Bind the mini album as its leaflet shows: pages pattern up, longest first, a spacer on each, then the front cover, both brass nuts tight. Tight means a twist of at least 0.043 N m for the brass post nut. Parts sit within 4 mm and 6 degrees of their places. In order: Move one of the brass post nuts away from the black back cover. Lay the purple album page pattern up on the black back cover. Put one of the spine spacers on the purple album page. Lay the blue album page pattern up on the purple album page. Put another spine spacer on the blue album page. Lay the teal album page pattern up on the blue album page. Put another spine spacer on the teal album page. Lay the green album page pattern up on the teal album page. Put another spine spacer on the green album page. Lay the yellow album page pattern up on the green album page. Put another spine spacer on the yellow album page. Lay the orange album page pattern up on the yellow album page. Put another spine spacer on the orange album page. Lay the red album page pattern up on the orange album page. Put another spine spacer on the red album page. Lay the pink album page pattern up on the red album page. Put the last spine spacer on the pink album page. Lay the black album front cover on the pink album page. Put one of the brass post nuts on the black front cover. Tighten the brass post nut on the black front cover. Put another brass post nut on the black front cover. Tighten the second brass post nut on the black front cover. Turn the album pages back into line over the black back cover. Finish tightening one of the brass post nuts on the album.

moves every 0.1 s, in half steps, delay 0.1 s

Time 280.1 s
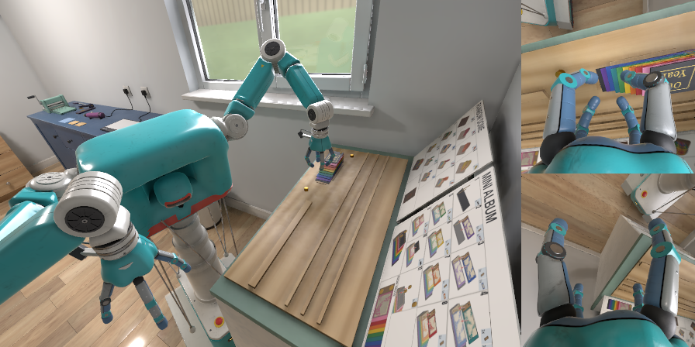C533 R432597314499600500580501560126t500427623i572500623m500572623r428500623e369575300 L535631454500600500491500600043t500530623i527500622m500474622r473500622e503536505

L455516453498404500500i503500501m500497501r497500501
L456518455498408500500
L460518457500412500500
L464516460500418500500m500498500r499500500
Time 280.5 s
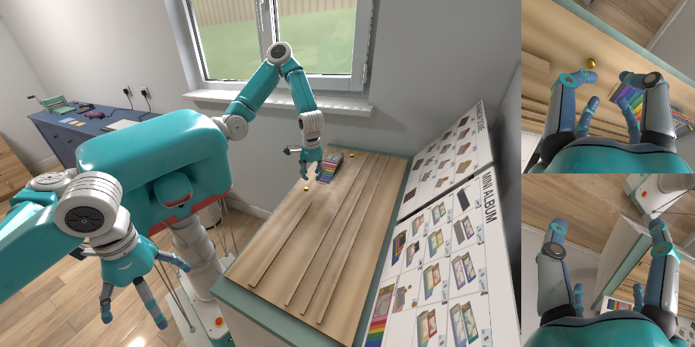C533 R432597314499600500580501560126t500427623i572500623m500572623r428500623e369575300 L526634444500600500430500571045t500530623i529500623m500472623r471500623e509539502

L472510469500438500500
L481506481500458500500
L489502490500478500500
hold
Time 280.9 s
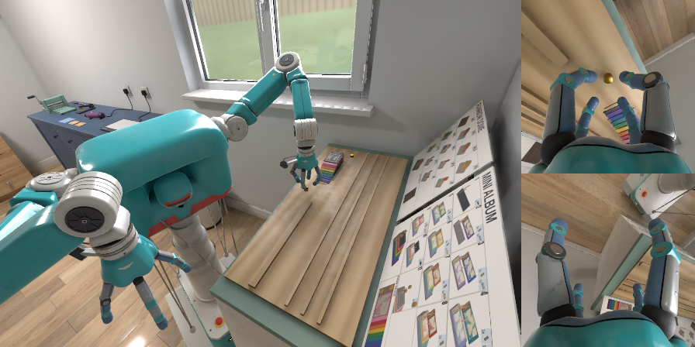C533 R432597314499600500580501560126t500427623i572500623m500572623r428500623e369575300 L521637438500600501407500538046t500530623i530500623m500470623r470500623e516549501

hold
hold
hold
L500506502t500496500i495500500m500505500r505500500
L499516504
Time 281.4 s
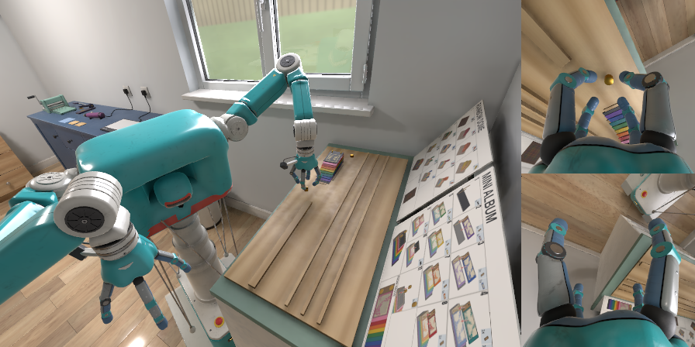C533 R432597314499600500580501560126t500427623i572500623m500572623r428500623e369575300 L521637438500600500407500537046t500529623i530500623m500470623r471500623e517550502

L497522504t500496500i495500500m500505500r505500500
L498522502498500498500t500496500i495500500m500505500r505500500
L500518502t500498500i498500500m500502500r502500500
L500516502t500497499i494500498m500506498r506500498
